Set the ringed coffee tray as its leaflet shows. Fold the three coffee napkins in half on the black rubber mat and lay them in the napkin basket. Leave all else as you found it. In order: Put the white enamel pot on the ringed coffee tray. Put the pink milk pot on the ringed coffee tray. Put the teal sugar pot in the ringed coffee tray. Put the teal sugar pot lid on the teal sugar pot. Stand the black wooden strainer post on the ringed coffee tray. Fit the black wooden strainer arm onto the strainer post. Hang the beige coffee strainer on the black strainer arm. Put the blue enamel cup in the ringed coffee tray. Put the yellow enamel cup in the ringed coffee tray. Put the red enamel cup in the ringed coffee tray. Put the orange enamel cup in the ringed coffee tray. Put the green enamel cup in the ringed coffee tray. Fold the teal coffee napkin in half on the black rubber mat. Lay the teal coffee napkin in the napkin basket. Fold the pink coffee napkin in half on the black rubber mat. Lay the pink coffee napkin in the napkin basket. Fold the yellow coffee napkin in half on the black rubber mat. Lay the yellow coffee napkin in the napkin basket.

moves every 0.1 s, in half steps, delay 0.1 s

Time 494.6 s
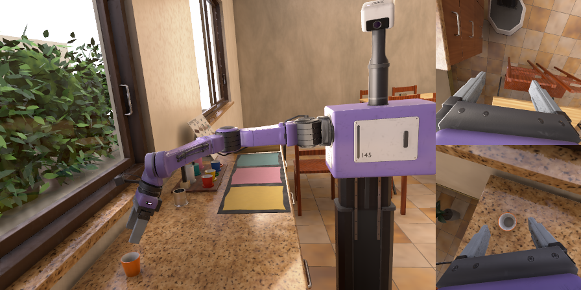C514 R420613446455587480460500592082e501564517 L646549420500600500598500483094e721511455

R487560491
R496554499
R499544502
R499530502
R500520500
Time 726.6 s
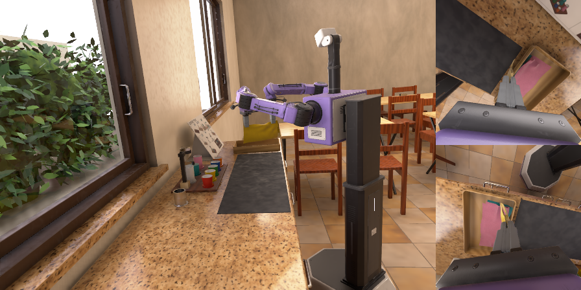C514 R587592748501600500519499402002e672545754 L541592740500600500482500598002e535543658

L497500497 B500500464
B500500471
B500500478
B500500486
R497500497 L497500497 B500500493
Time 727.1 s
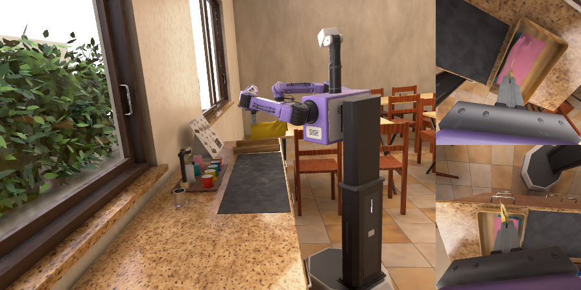C514 R600592756501600500508499400002e683545752 L553592752500600500493500600002e538543671

hold
hold
hold
hold
hold
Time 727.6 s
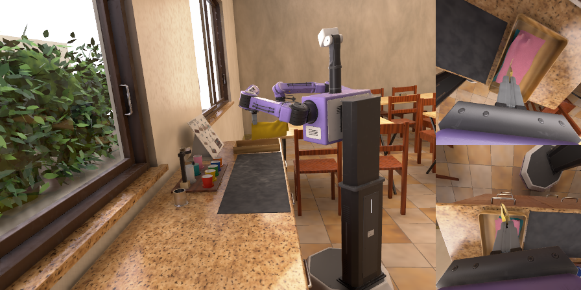C514 R600592756501600500507500400002e683545752 L553592753500600500494500600002e538543671

hold
hold
hold
R496500505503502500500 L496500507503502500500
R490502512507504501500 L490502518507504501500
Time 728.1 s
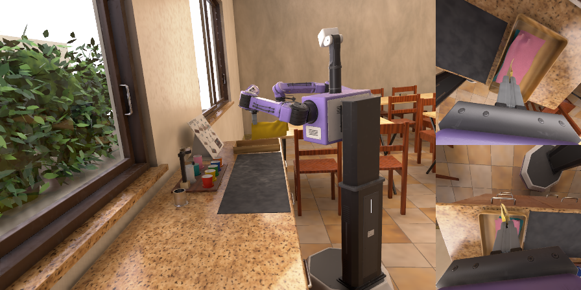C514 R600592756501600500507500400002e683545752 L553592753500600500494500600002e538543671

R479502524514506499500 L480502536514506499500
R469504536521510500500 L470504553521510500500
R458504549527512499500 L459504570528512498500
R452504556533516499500e449502477 L452506580533514499500e502534513
R451504561535516499500e442506472 L450506586535516499500e503538515
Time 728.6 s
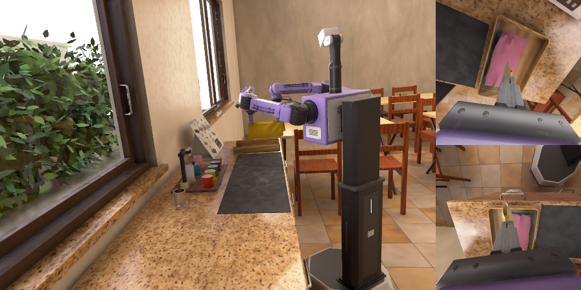C514 R593593765502599516499516401002e675544748 L546593765502599516502484599002e538547674

R451506561537516500500e439508469 L452506587537516500500e506536518
R451510561537516500500e439512466 L452510587537516500500e512536520
R452518556536514501500 L454518582537514500500
R461534546528512501500 L461534567530512499500
R473550532521508500500 L473548548521508500500
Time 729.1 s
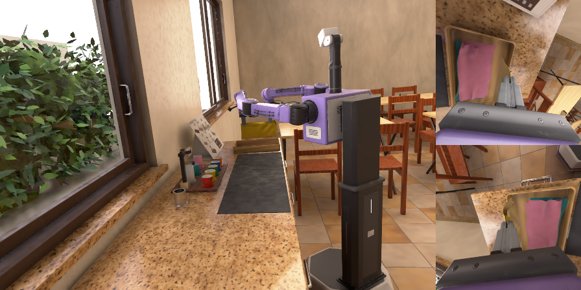C514 R582597777507591540487541409002e661547740 L536597784507591540513459591002e541555679

R484554518513504500500 L485554527513504500500
R495550509 L495550512
R500534503 L500536503
R501524498 L503522500
hold
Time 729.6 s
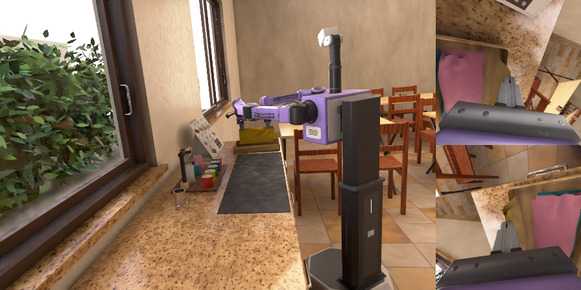C514 R580606780507589545486546412002e658552739 L534606787507589545514455588002e541560680

hold
hold
L500500500
hold
hold
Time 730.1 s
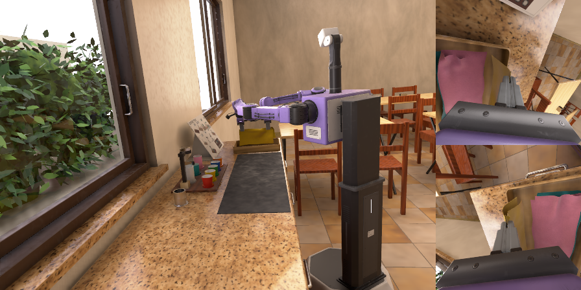C514 R580607780507589545486545412002e658552739 L534607787507589545514455588002e541560680

hold
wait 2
R501504498 L501504498
R501510496 L500510497499500502500
R501522493497500500500e502516504 L498522493496500502500
R499530489493502502500 L498530487494500500500
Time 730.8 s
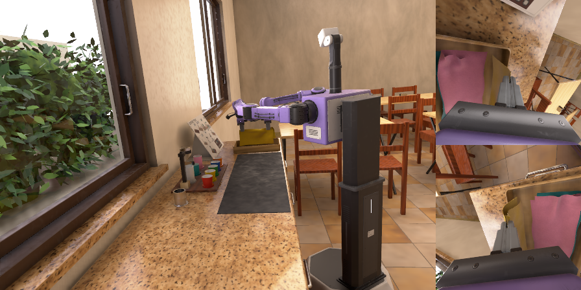C514 R580608779507589545486545412002e658553740 L534608787507589544515455588002e541561679

R497538479489502501500 L497538479490500502500
R495540469486500501500 L495540469487500502500
R494540461485500503500 L493540459483500501500e489512491
R494538455483500504500 L494538455482500503500e491510489
R492536454480500504500 L493536452482500503500e488510490
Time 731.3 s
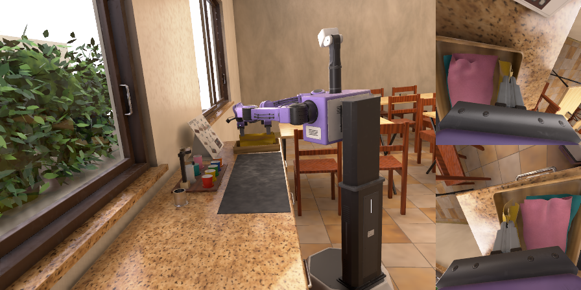C514 R579617773506593536485537408002e658557740 L533617781506593536515464592002e539563677

R493536452480500504500 L493536452480500504500
R493536452479500503500 L492536451479500503500
R492534451479500503500 L493534452479500503500
R490532450479500503500 L492532451479500503500
R492532448479500503500 L492532451479500503500
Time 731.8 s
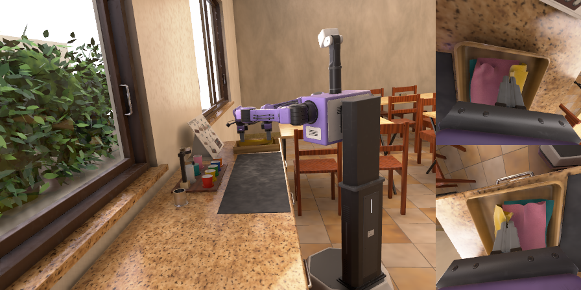C514 R577625762503598521484521404002e658561740 L531625770503598521516478596002e537564675

R493528452479500503500 L493528452479500503500
R494524455480500504500e499524502 L492524457479500503500
R494520464482500503500 L494518464482500503500e500506497
R495514472485500503500 L496514471485500503500
R498510480490500502500 L497510479489502501500
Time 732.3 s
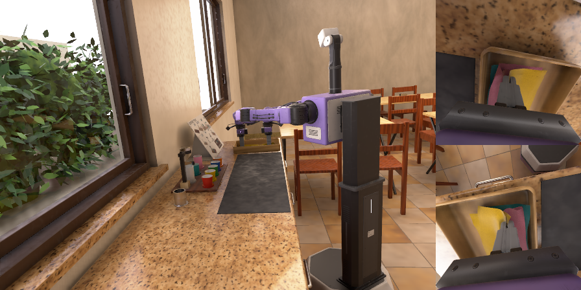C514 R576631752501600506484506402002e658566740 L530631760501600506516494599002e536565674

R498506487493500502500 L498506487492500501500
hold
R500502497 L500502497
hold
hold
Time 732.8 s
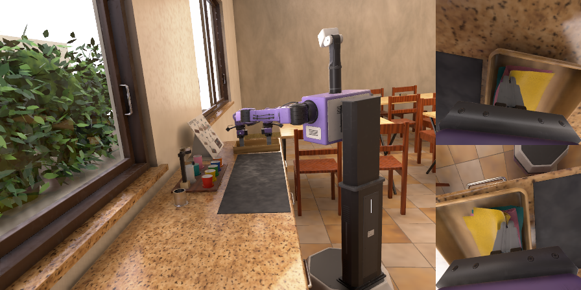C514 R575632750500600502484502401002e658567740 L529632758500600502516498599002e537565674

R500500503500500500516 L502500501500500500516
R500502506500500500534 L502502504500500500534
R502504507 L503504508
R502502507 L502502510
R503492505 L500494506
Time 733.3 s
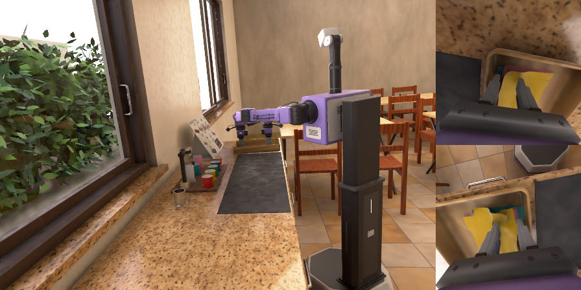C514 R575633751500600502484502401036e658567740 L529633759500600502516498599036e538566675

R502482504 L499482502
R500472500 L501472498
R500466500 L501466498
R500466500 L500466500
R502470501 L500470500
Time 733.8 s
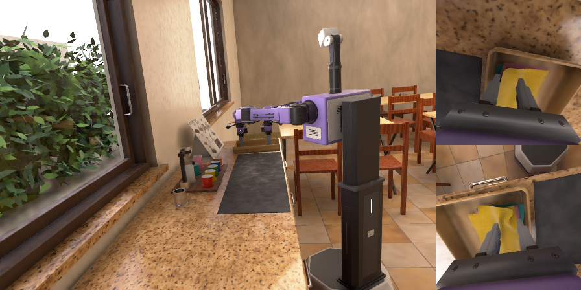C514 R575627752500600502484502401036e658563740 L529627759500600502516498599036e537563675

R500482500
L500492500
hold
hold
hold
hold
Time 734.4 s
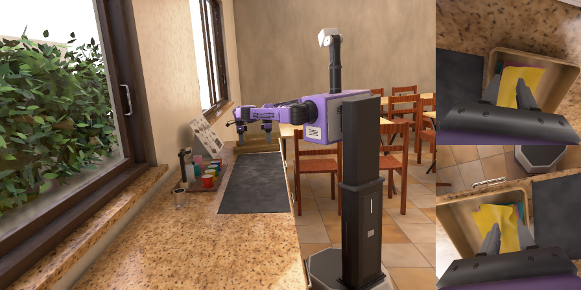C514 R575624752500600502484502401036e658562740 L529625759500600502516498599036e537562675

hold
hold
L502500501
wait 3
R500502503500498500500
R499504504500494500500
R494510510497488500500
R490514512497484500516
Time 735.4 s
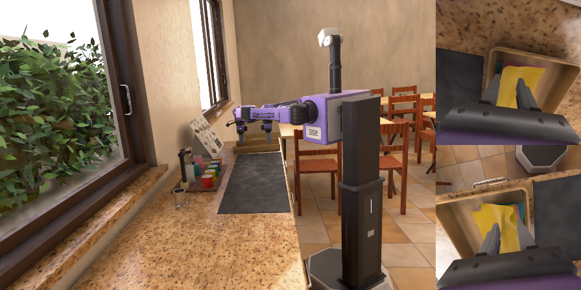C514 R575625753500600501487501401036e658563740 L530625759500600502516498599036e537562675

R488524514497482500500
R491532511500484500500
R495534509500490500500e493528489
R499532504
R499528502
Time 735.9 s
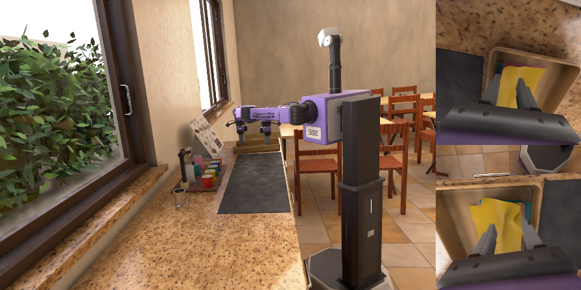C514 R573632755500600500497500400052e654568737 L529625759500600502516498599036e537562675

R500522500
R498514499
R500508500
R500504500
hold
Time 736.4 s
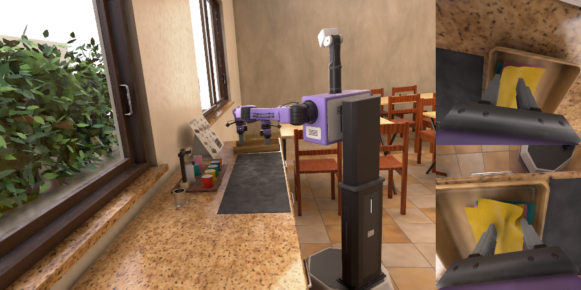C514 R573635755500600500497500400052e654570736 L529625759500600502516498599036e537562675

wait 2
R501502498
R501504498
R500506500
R500506500
R500506500
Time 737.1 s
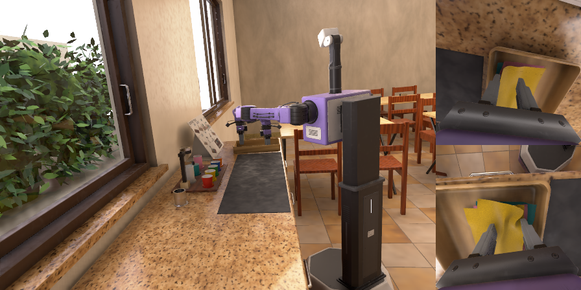C514 R573636755500600500497500400052e654570736 L529625759500600502516498599036e537562675

hold
R500504500
R500504500
hold
hold
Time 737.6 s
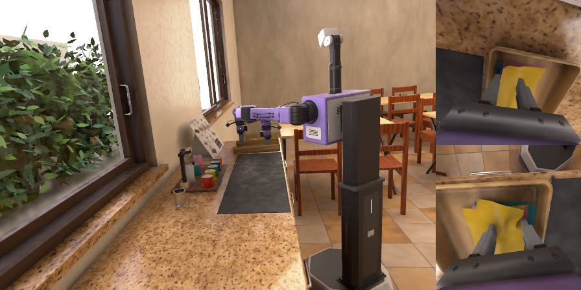C514 R573637755500600500497500400052e654571736 L530625759500600502516498599036e537562675

hold
R500502500
R500504500
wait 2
R502502501
R500502506
R501504508500500500507
R501504511
R501502511500500500507
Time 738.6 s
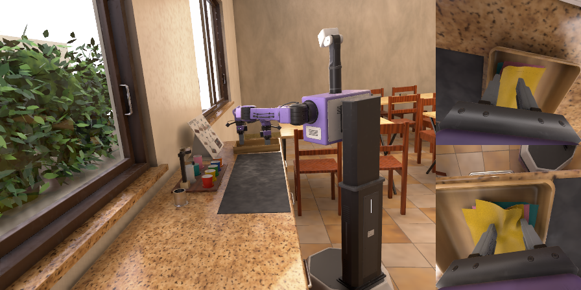C514 R573637756500600500497500400059e653571735 L530625759500600502516498599036e537562675

R502502513
R501502511500500500507
R501502511
R501502511500500500507
hold
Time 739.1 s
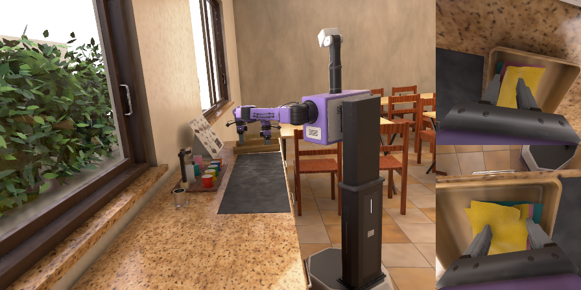C514 R573637758500600500497500400080e653571735 L530625759500600502516498599036e537562675

hold
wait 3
R500496500 L500496500
R500490500 L500492500
R502474501 L503486500
R501460498 L504480498
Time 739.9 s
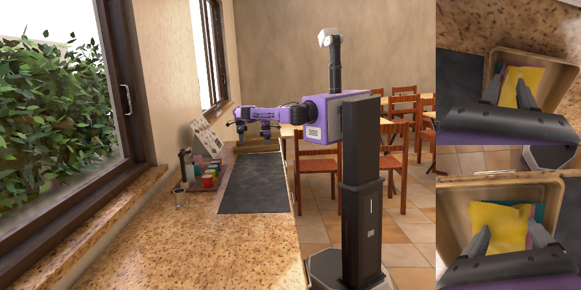C514 R573636759500600500497500400080e653570735 L529624759500600502516498599036e537561675

R503442497 L505470497
R505428497 L505462494
R518420489500496500500 L514456480500496500500e486480480
R533418480500492500500e547458540 L527452465500490500500e476476464
R551430468500488500500 L541456446500484500500e467474446
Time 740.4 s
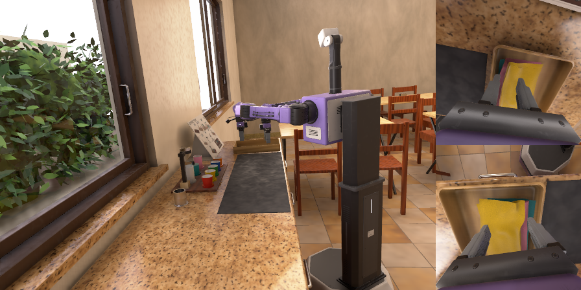C514 R575622757500600501499501400080e658561741 L531616757500600502514498599036e535557671

R566442459498484499500 L550462429498480499500e465474436
R576456454498482499500 L555470421498476499500e466478432
R580466453498482499514 L556474416498474499540
R581472451498482499500 L557478415497474500540
R581474451498482499500e573480528 L559478416496474499540
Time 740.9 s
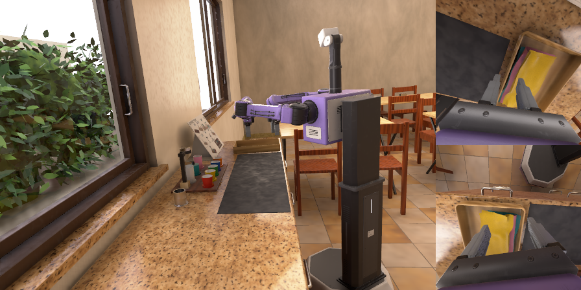C514 R590610748499600501511501401094e676554751 L543608741499600502497498600063e527551656

R580474453498480499500e570484523 L559478416497474497518
R579472454498480499500e567484517 L557478417497474497500
R573474457498482499500e561482512 L553480422497476497500
R566478459497484497500e553484509 L547482430496478499500
R554482467497488497500e540486505 L539484442497482500500
